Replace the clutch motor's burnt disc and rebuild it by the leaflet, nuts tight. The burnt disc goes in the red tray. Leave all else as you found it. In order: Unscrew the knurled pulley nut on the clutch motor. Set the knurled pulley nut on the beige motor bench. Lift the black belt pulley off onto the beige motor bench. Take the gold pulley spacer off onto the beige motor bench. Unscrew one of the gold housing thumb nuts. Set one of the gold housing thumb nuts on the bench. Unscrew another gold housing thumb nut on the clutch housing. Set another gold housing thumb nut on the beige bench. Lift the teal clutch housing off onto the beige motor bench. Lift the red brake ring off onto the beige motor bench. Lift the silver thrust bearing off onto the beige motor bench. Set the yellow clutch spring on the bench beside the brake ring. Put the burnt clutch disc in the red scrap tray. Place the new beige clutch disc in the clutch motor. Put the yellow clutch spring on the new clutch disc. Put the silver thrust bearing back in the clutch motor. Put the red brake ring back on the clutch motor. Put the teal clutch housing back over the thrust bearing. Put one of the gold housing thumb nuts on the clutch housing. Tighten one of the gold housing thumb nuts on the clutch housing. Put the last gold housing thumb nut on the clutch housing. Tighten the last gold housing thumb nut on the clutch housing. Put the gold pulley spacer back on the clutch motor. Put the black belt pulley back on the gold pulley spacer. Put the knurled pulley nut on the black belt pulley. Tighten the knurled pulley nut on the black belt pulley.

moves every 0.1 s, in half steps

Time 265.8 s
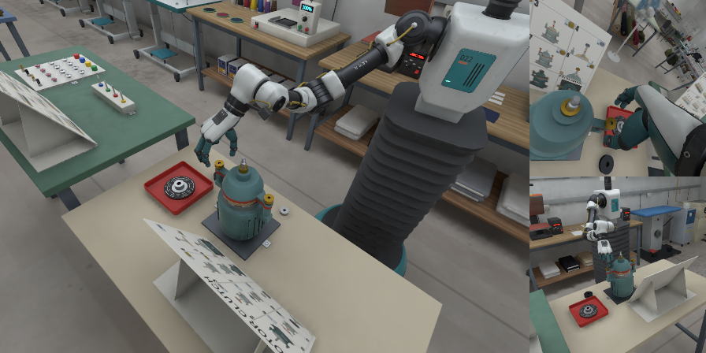C546 R479629394501600500415501447065t515507624i524586625m506587626r490539564l479539559e554611457

R456588598502558502500r500501501
R470590601500558502500r500501501
R484594601500558502500r500501501
R494596600500558500500
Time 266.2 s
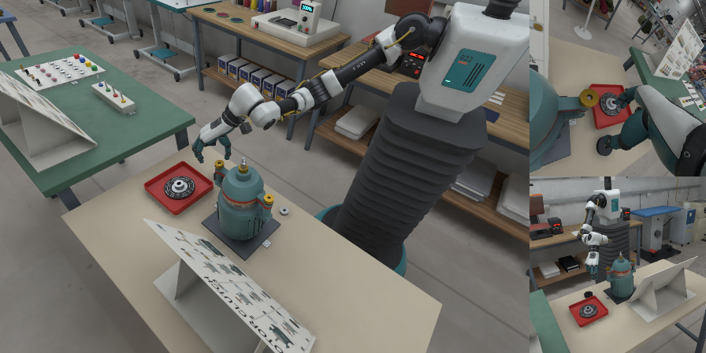C546 R471649415500600500401500486065t515507624i524587625m506587626r490540565l478539559e556615469

R505600596500558500500r500500501
R512604589500556500500
R519610574502544500500
R518606553502530500500
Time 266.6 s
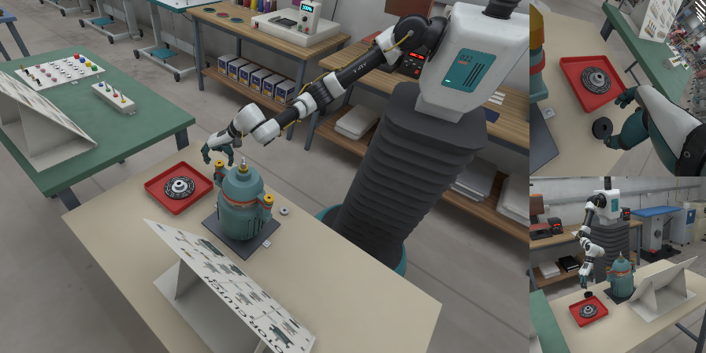C546 R473669431500600500402500519065t515507624i524587625m506587626r490540566l478539559e561620476

R512586530502516500500
R506562511
R504528501
R504510501
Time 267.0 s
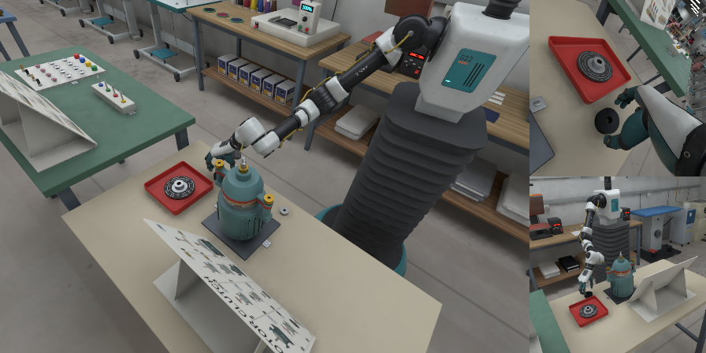C546 R474680433500600501403500523065t515507624i524587625m506587626r490540566l478539559e565624474

hold
R502496500
hold
R502506498
R502524498
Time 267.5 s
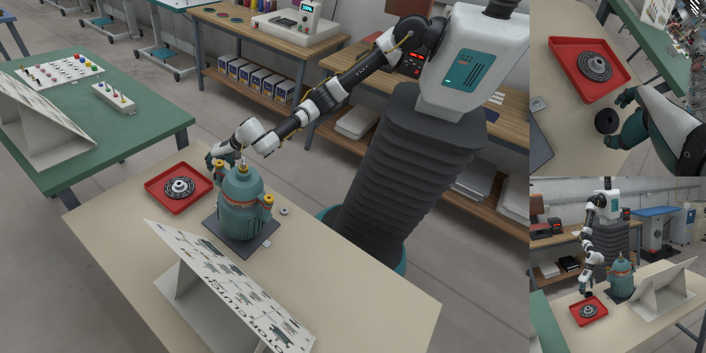C546 R474680433500600501403500523065t515507624i524587625m506587626r490540566l478539559e565624474

R502536498
R502534500
R502522500
R502510500498500502500
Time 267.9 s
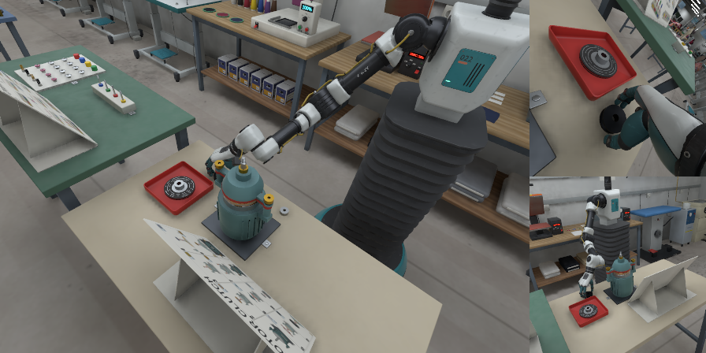C546 R474687433501600501403500523065t515507624i524587625m506587626r490540566l478539559e566625470

hold
hold
Rt500512500i500489500m500488500
hold
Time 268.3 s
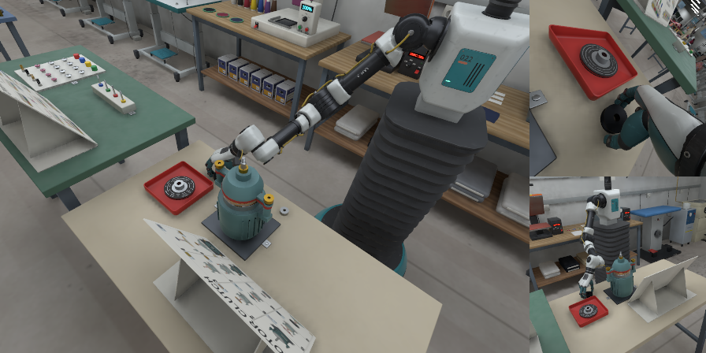C546 R474688433500600500403500523065t515507624i524587626m506587626r490540566l478539559e566625471

Rt500506500i500493500m500493500
Rt500505500i500500499m500500499r500500499
Rt501516498i499496499m500496498r500500497l501501498
Rt502526495i499491499m500490497
Ri499489499r500500497l501501497
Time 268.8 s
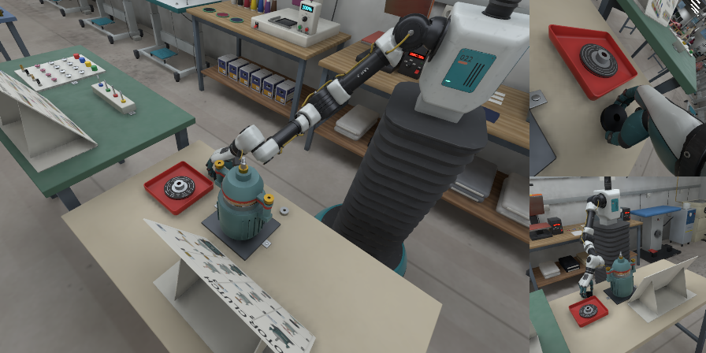C546 R474688433500600500403500523051t515515624i524581625m506581625r490540564l479540558e566625471

Rt502526494i499485498m500485496r500500497
Rt501525495i499484498m500484496r500500497l500500498
Rr500500497l500500498
Rr500500497l500500498
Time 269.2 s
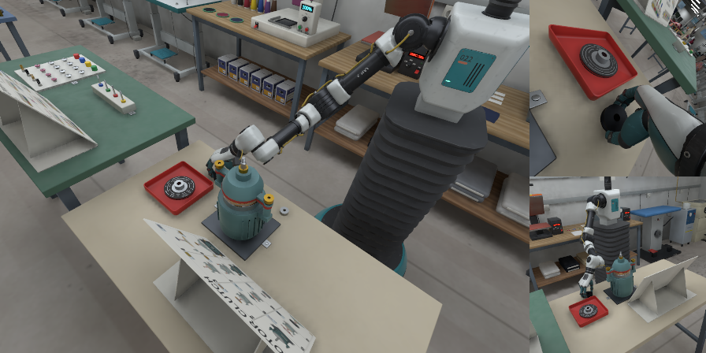C546 R474688433500600500403500523050t515515624i524580625m507580625r490540561l479540555e566625471

hold
Rt502527494i498486498m499486497r500501497l500501498
hold
R502496502
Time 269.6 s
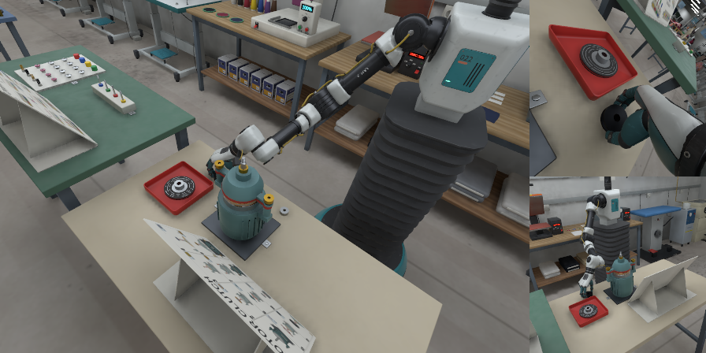C546 R474688433500600500403500523050t515515624i524580625m506580625r491541557l479541552e566625471

Rr499501499l500501498
hold
R502496500
Rr500502499
R502492500
R502474500
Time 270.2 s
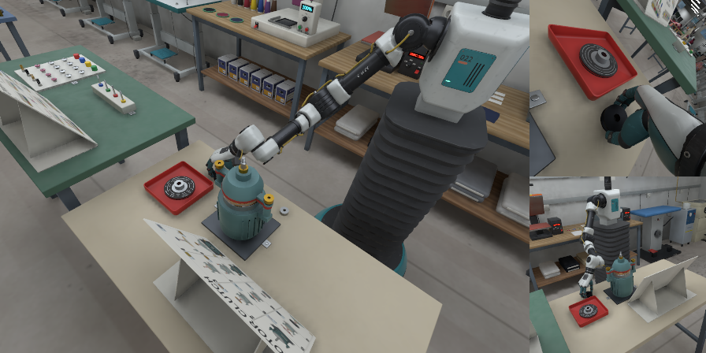C546 R474688433500600500403500523050t515515624i524580625m506580625r490543556l478542551e566625471

R502450498
R505414495
R510388489500498500500
R514366478500486500500
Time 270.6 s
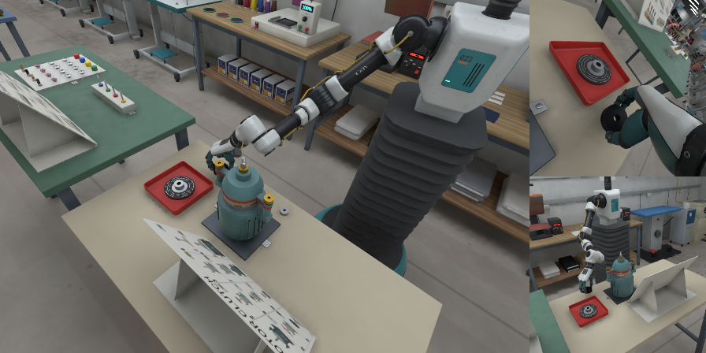C546 R474675432500600500403500523050t515515624i524580625m506580625r490543556l478542550e564623476

R519360467500472498500
R525356455500458498500
R528358448500448500500
R532362438500442500500
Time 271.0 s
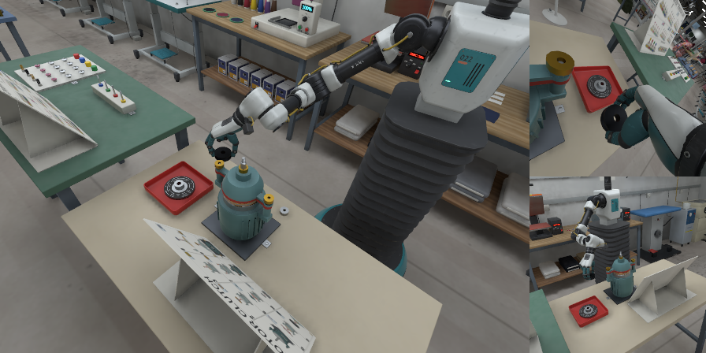C546 R478650425500600500400500500050t515515624i524580625m506580625r490543556l478542550e557615485

R535368433500442500500
R536372423500442498500
R537378417500444498500
R538384409500444500500
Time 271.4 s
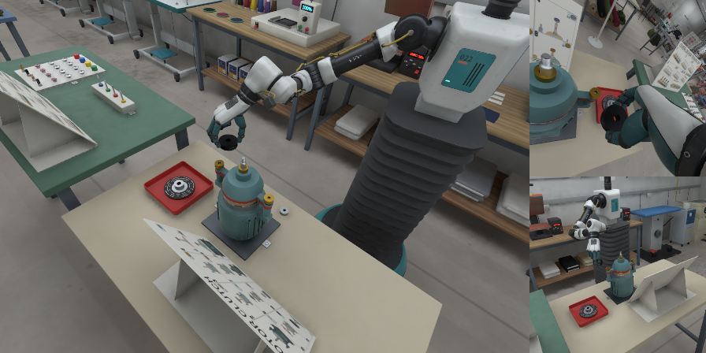C546 R484627412500600500407500464050t515515624i524580625m506580625r490543556l478542550e551608482

R541392403500444500500
R544404398500442500500
R545416394500446500500
R540444401500458500500
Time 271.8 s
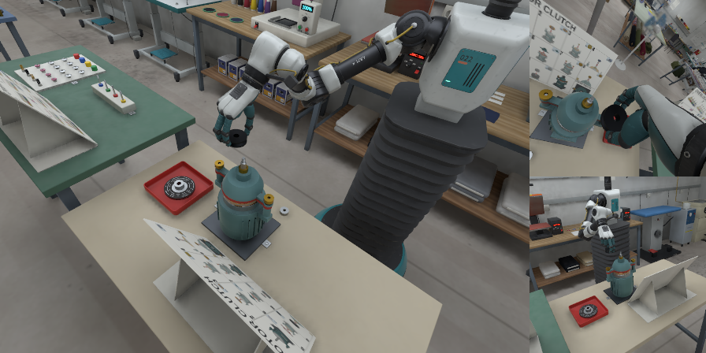C546 R491611396500600500423500436050t515515624i524580625m506580625r490543556l478542550e550607459

R533474416500472500500
R522508447498486500500
R514524472
R505520493
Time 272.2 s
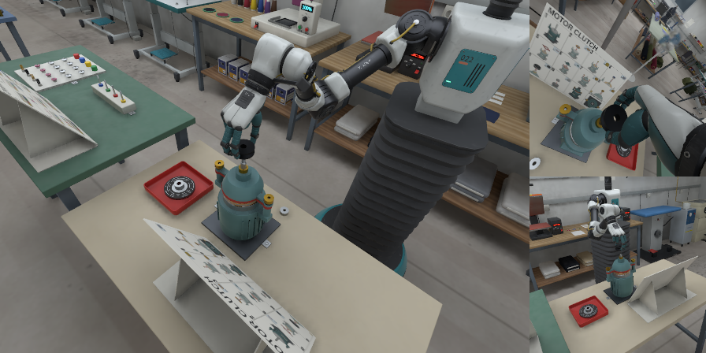C546 R496609381500600500435500424050t515515624i524580625m506580625r490543556l478542550e554608446

R504508499500500502500
hold
hold
hold
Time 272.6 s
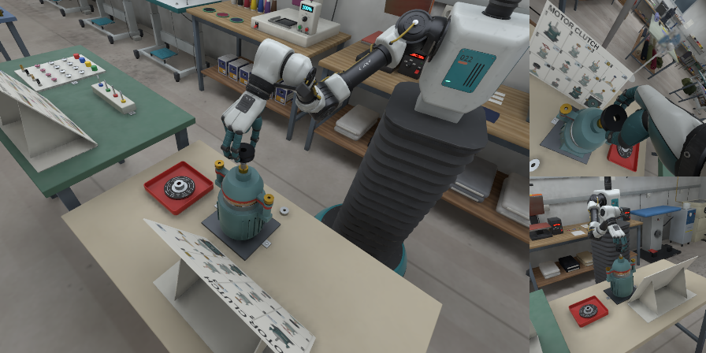C546 R496610381500600500435500424050t515515624i524580625m506580625r490543556l478542550e555609446

hold
R502508502
R504522503
R504534501
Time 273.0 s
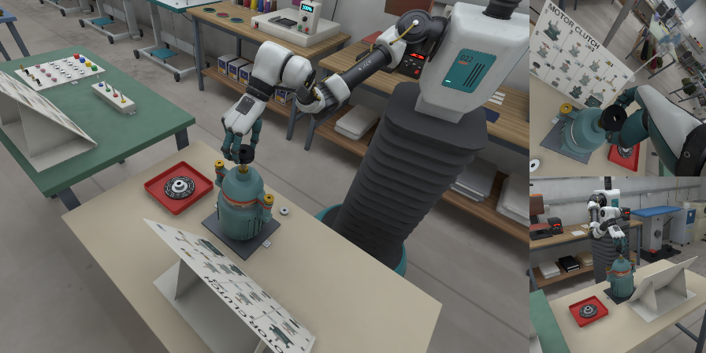C546 R496611381500600500435500424050t515515624i524580625m506580625r490543556l478542550e555610447

R504536501
R504536501
R504530501
R504518501
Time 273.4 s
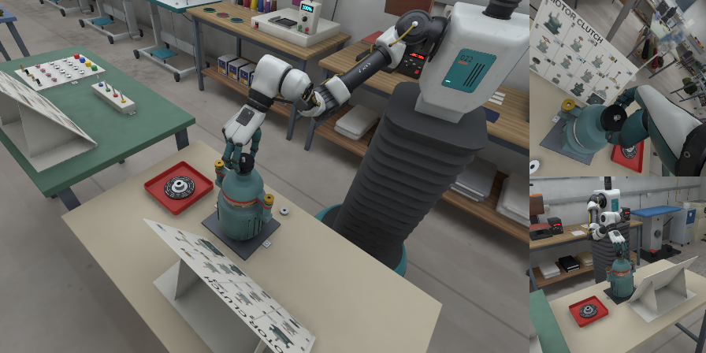C546 R496619381500600500435500424050t515515624i524580625m506580625r490543556l478542550e557613449

hold
hold
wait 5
Rt500514498i499493499m501493499
Rt499500500i500499500m500499500
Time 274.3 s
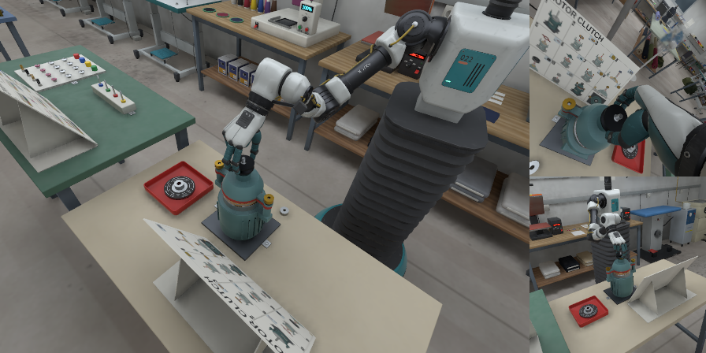C546 R496621380500600500435500424050t515515624i524580625m506580625r490543556l478542550e558614450

Rt500498500i500502500m500502500
R504494501t500496500i500504500m499504500
R504486501t501494500i500506500m500506500r500499502l500499501
R504474501i500505500r500496504l501498505
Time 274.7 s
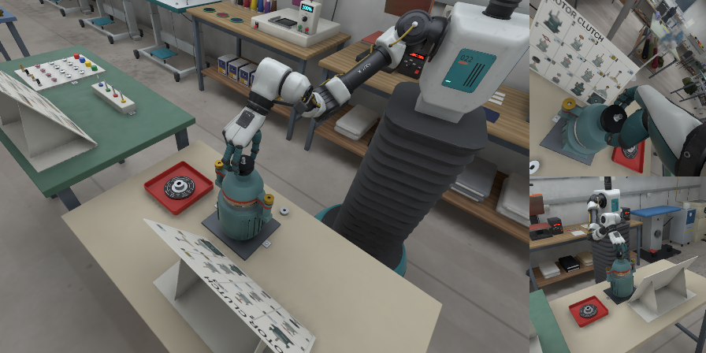C546 R497620380500600500435500424059t515510625i524584625m506584626r490543556l478542551e557613450

R508454499t500498500i500501500m501501500r500499505l500499504
R519438497500498500500t500507500i500493500m501493500r500499509l501498508
R544440491500494500500t500512500i500488500m500488500
R571460487500490500500t500511500i500489500m500489500
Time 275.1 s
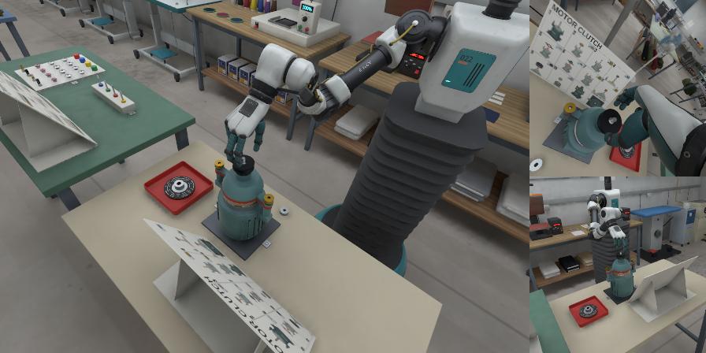C546 R499611380500600500436500423052t515513625i524580625m506580626r490540565l479539559e556611446

R597502491500486500500t500506499i499497500m500497499r500500501l500501500
R611540499500480500500t500502500i500498500m500498500l500501500
R609578513500476498500t500505499i500496499m500496499r500500499l500500499
R598600523500474498500t501514498i499491499m500490498r500500497l500500498
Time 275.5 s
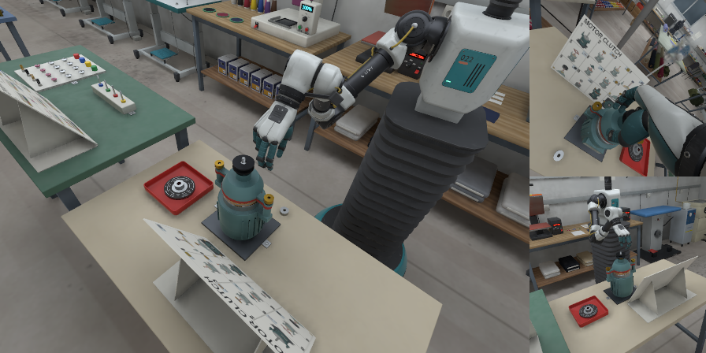C546 R515614379499600500443499418041t515519624i524575625m506575625r490540566l479539559e564620450

R578618534500474498500t500504500i500498500m500498500r500499500l500499500
R563624540500474500500t500496501i500503501m500503501r500500501l500500501
R546628544500476500500t499492501
R534632544500476500500
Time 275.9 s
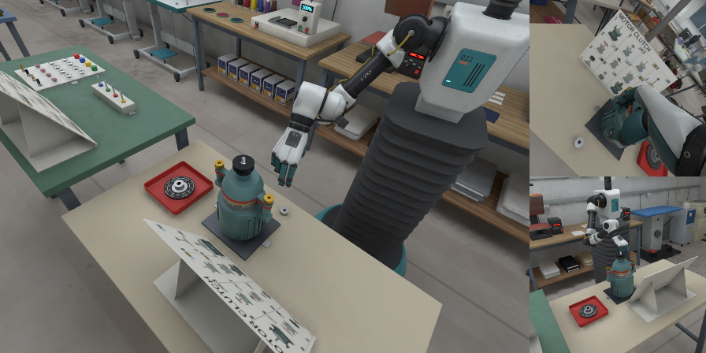C546 R530639386499600500459500409036t515522624i524573626m506573625r490540566l478539559e572630470

R523638544500476498500
R514638541500476500500
R507632531500480500500
R505622521500486500500
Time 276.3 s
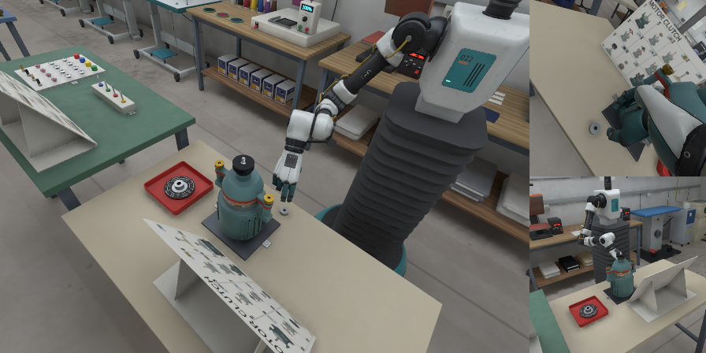C546 R533665394500600500474500404038t515520624i524573626m506573625r490540566l478539560e578632484

R504596511
R503568505
R502534500
hold
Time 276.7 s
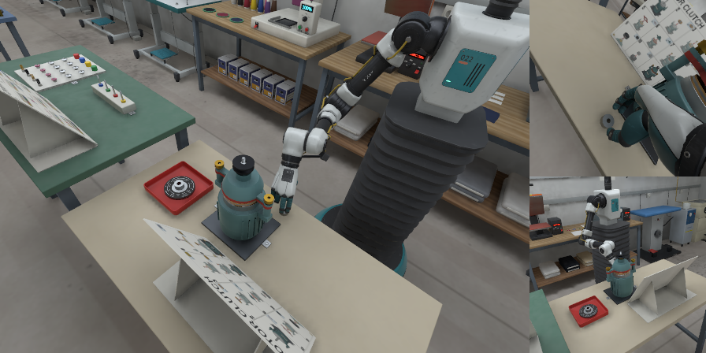C546 R533680395500600500476500403038t515520624i524573626m506573625r490540566l478539560e583634484

hold
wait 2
R502498498
hold
R500498498
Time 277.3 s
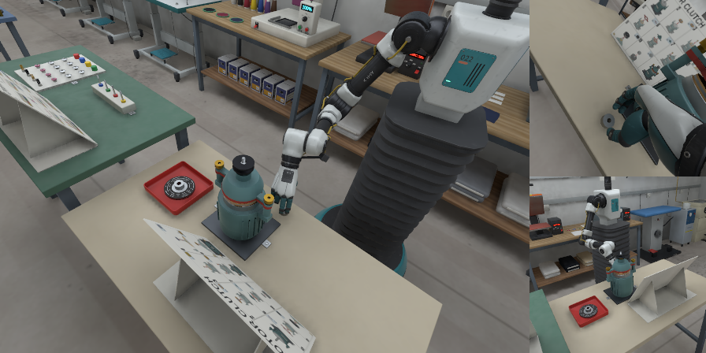C546 R533680395500600500476500403038t515520624i524573626m506573625r490540566l478539560e584634484

R500496498
hold
hold
R502514500
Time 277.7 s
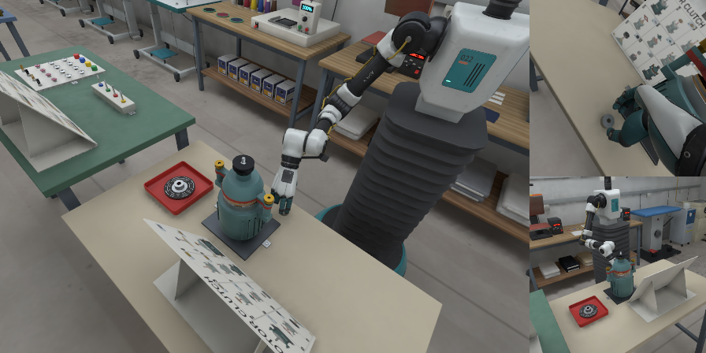C546 R533680395500600500476500403038t515520624i524573626m506573625r490540566l478539560e583634483

R502532498
R502540498
R502532498
R502518500
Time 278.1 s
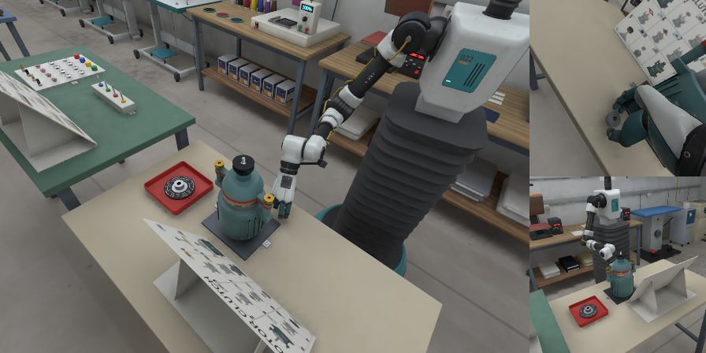C546 R533687395500600500476500403038t515520624i524573626m506573625r490540566l478539560e586636482

hold
hold
Rt500506500i500493500m500494500
Rt500503500i500498500m500499500
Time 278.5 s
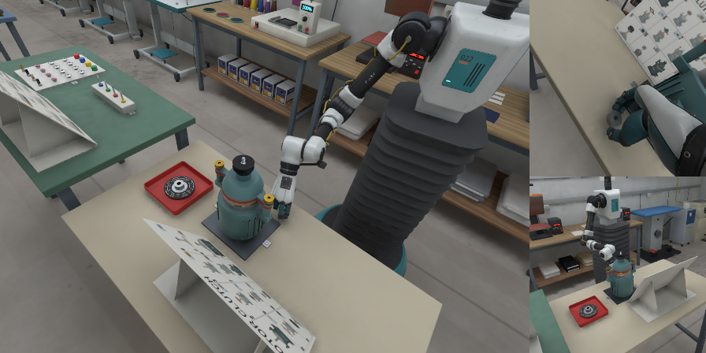C546 R533688395500600500476500403033t515523624i524570626m506571626r490540566l478539560e586636482

Rt501510499i500495499m500495499r500500498l501500499
Rt500504500i500494500m500494500r500499500l501500500
Ri500495500m500495500r500500501
Ri500499500m500499500r500500501
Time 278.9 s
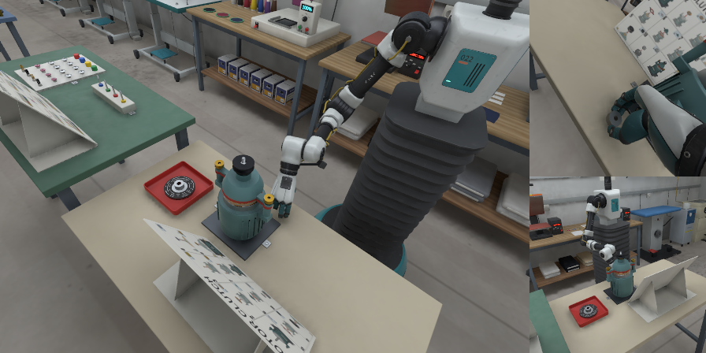C546 R533688395500600500476500403026t515525625i524567626m506567626r490540566l479539560e586636482

Rt501511497i499497498m500498498r500501498l500500499
Rt502520494i499493497m500494497r500500497l500500497
Rt502522493i499490497m499491496r500500497
Rr500500497l501500497
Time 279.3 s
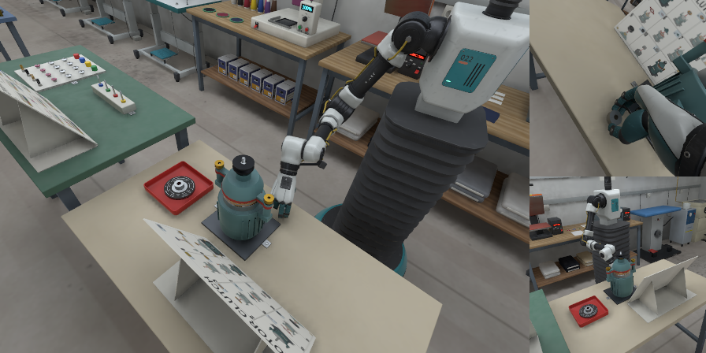C546 R533688395500600500476500403024t516529624i524568625m506567625r490540564l479539557e586636482

Ri498488497m499490497r500500497
Rt502520494m500490497r500500497l501501498
Rr500500497l500500498
hold
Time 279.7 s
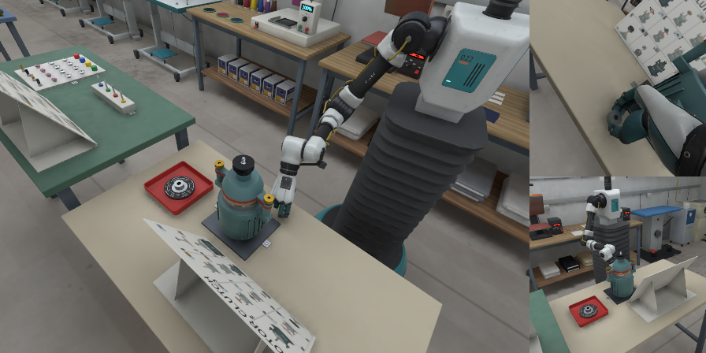C546 R533688395500600500476500403023t515529624i523567625m506566625r490540560l479540554e586636482

R502486498r500501497l500500498
R502466498
R500434498
R500400498500498500500r499501498l500501499
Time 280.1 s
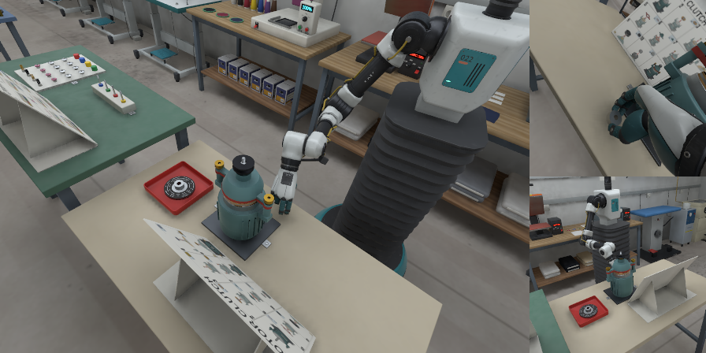C546 R533683395500600500476500403023t516529624i523567625m506566625r491541558l479540553e585635483

R501372492500496500500
R500356488500496500500
R495352481500496500500t501520493r500502499l500501499
R489352478500496500500
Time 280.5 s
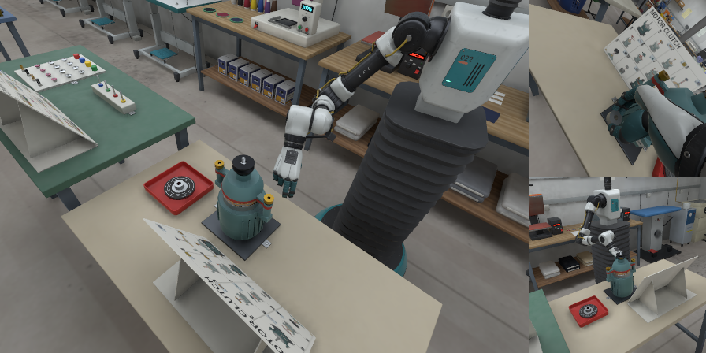C546 R533658393500600500478500402023t516529624i523567625m506566625r490542556l478541551e574629485

R480352473500494500500
R472354471500494498500
R458360469500494498500
R442364467
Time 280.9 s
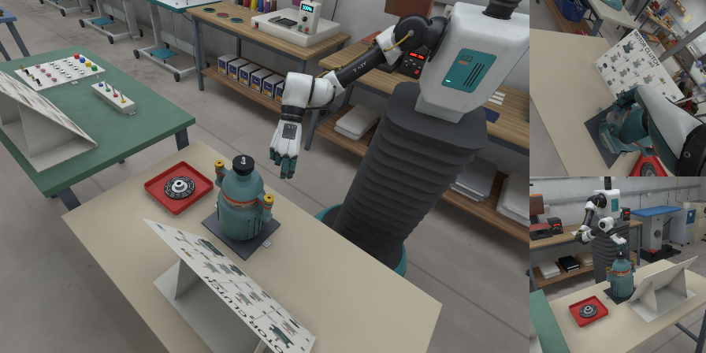C546 R526629387500600500482500402023t515529624i523567625m506566625r490543556l478542551e560619477

R424376468500496500500
R406392469500496500500
R393416475500496500500
R392444481
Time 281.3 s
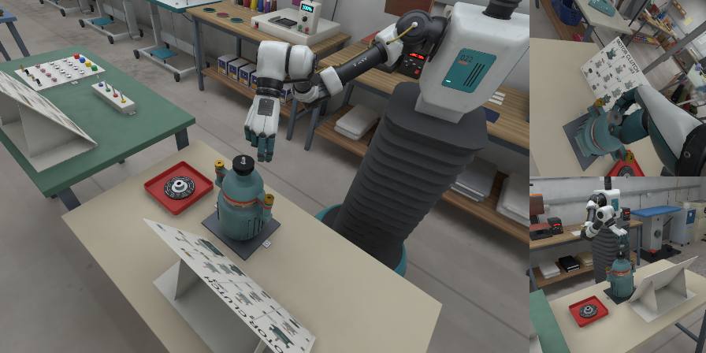C546 R508611382501600500485500401023t515529624i523567625m506566625r490543556l478542551e551608459

R407474489
R436502494
R468516499
hold
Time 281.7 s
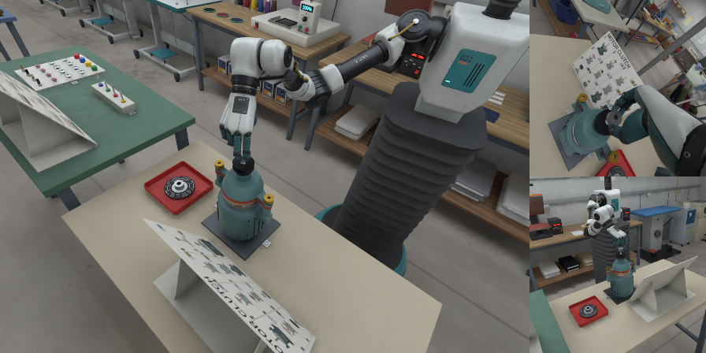C546 R496611381501600500485500401023t515529624i523567625m506566625r490543556l478542551e549602451

hold
hold
R504496501500500502500
hold
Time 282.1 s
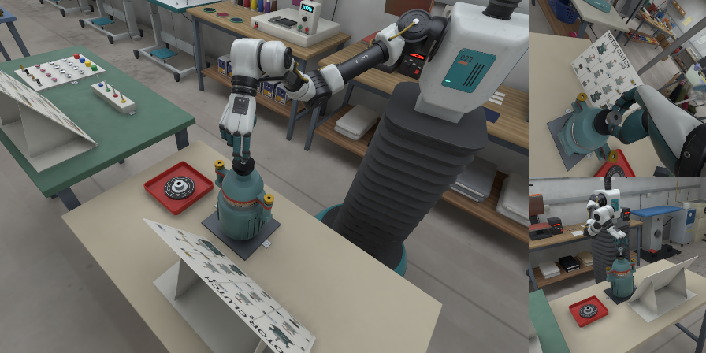C546 R496611381500600500485500401023t515529624i523567625m506566625r490543556l478542551e549602451

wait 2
R502498502
R502502502
R502506502
R504508501
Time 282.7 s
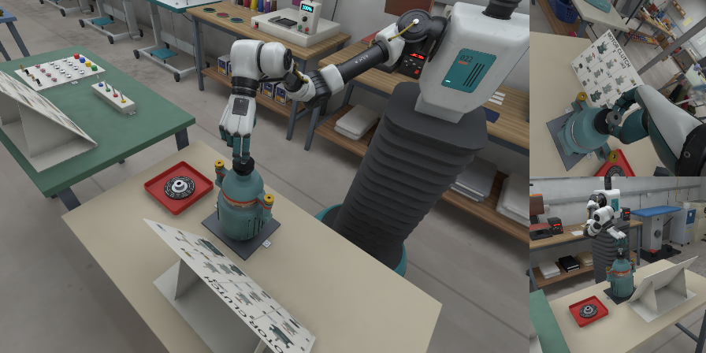C546 R496612381500600500485500401023t515529624i523567625m506566625r490543556l478542551e549603452

R504508501
R504510501
R504508503
hold
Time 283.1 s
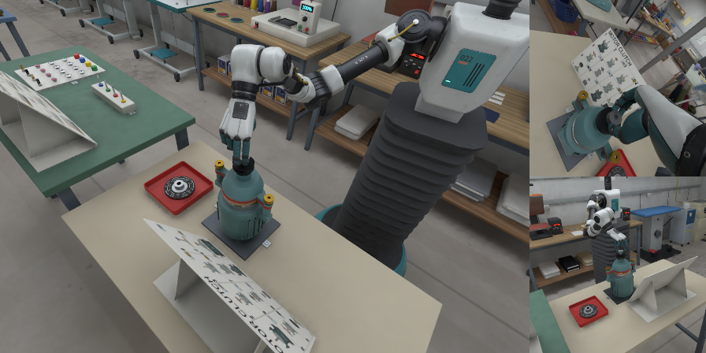C546 R496615381500600500485500401023t515529624i523567625m506566625r490543556l478542551e549604452

hold
R504496501
hold
hold
R506496503
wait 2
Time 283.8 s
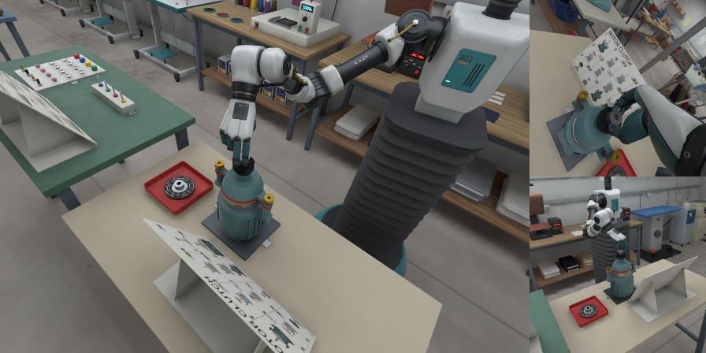C546 R496615381500600499485499401023t515529624i523568625m506566625r490543556l478542551e549604453

R506496501502538500500
R506496501502576500500
R506496501500604500500
R504496503500608500500
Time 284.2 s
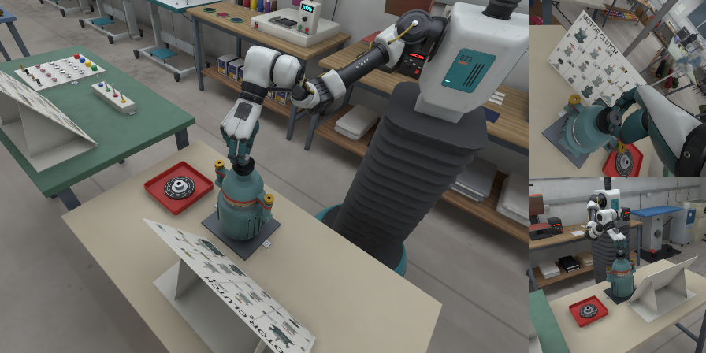C546 R496615381500600500457500410023t514529624i523568625m506567625r490543556l478542551e553609451

R502496502500610500500
R502496502500610500500
R502496502502610500500
R502496502502602500500
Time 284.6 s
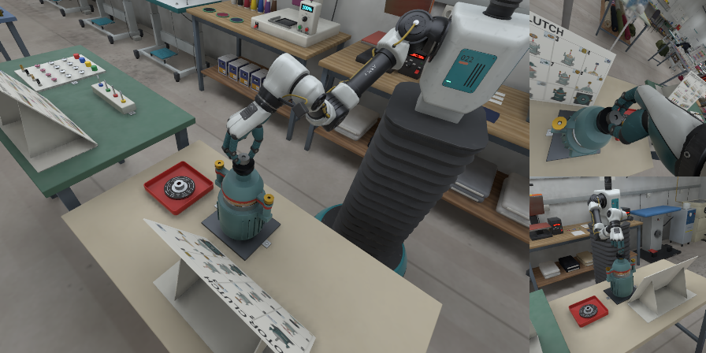C546 R497615381501600499409500459023t515529624i523567625m506566625r490543556l478542551e564614437

R502496502502570502500
R501496504502534502500
hold
R501496504
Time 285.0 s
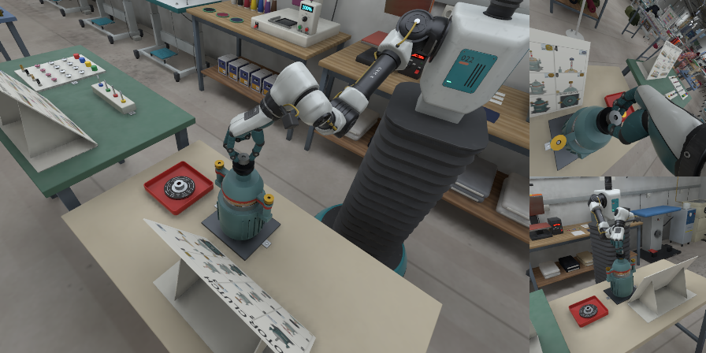C546 R497615381500600500400500498023t516528624i523567625m506566625r490543556l478542551e568612429

hold
R502496502t500511498i499494499m500496499
R502496500t499500500i500499500m500499500
R500496498t500498500i500502500m500502500
Rt500497500i500504500m500504500
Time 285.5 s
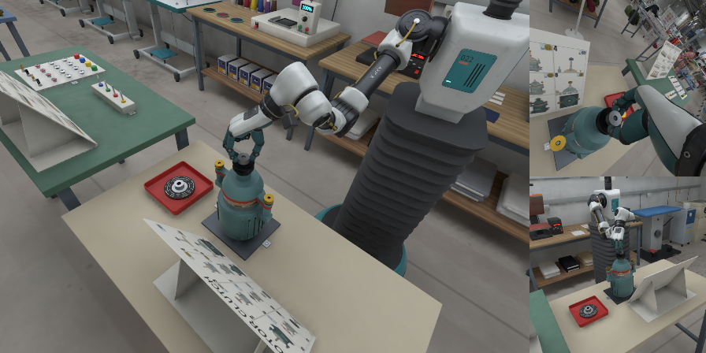C546 R496615381500600500400500498027t515525624i524568625m506567625r490543556l478542551e568612428

Rt500490500i500511500m500511500r500499502l500499501
Rt500477499i500520500m500521500r500496504l501497503
R504496499500480500500t500480500i500516500r500499505l501498505
R504496501500444500500t500488500r500499503
